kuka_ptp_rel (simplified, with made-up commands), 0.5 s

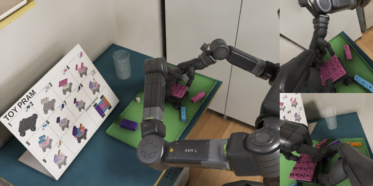R joints 20 29 -16 115 52 -67 52, 472 -102 41, -4 77 -64, 99 -4 -11, 45, tips 16 16 124, 24 77 125, 6 77 125, -10 40 66, -21 39 59. L joints 68 16 -60 89 78 -75 -24, 467 -52 70, 0 -1 -100, -8 100 -1, 30, tips 16 -16 107, 16 -78 108, 6 -45 63, -10 -43 56, -22 -42 51. Torso joints 265. Base. Camera -26 767 1034, 44 -54 -71, -82 -57 -8

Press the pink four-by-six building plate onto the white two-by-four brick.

R: GRIP(42.9)
R: SET_thumb({thumb_x -1.1, thumb_y 1.0, thumb_z -0.1})
L: PTP_REL {A1 -0.77, A2 0.10, A3 -0.23, A4 -0.44, A5 -0.08, A6 0.52, A7 -1.32}
L: GRIP(15.1)
